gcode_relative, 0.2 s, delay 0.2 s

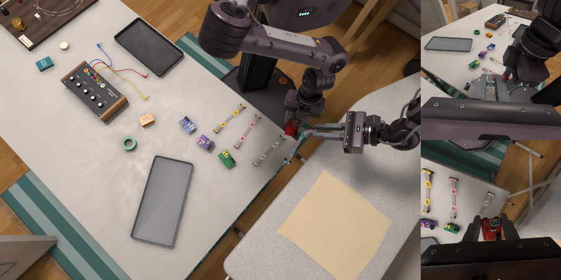R 413 -120 157, 16 -9 -98, 50 87 0, 39. L 490 -97 243, -43 -75 -50, -87 50 -1, 16. Camera 697 -485 1022, -31 9 -95, 24 97 1

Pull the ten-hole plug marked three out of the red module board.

T1 G91 G1 X8.3 Y-9.7 Z-7.5 A0.0 B0.0 C-7.7 S0.0
T2 G91 G1 X2.6 Y47.8 Z3.8 A0.8 B-0.5 C7.6 S0.0
